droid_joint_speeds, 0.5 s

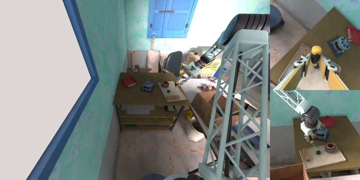R joints 26 55 73 31 67 16, 903 -250 213, 4 50 -86, 84 46 30, 32. Torso joints 199. Base. Camera 64 211 837, 75 1 -66, 1 -100 0

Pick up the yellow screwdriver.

[0.10, 0.08, 0.07, 0.37, 0.35, 0.69, 0.87, 0.000, 0.000, 0.000, 0.000]
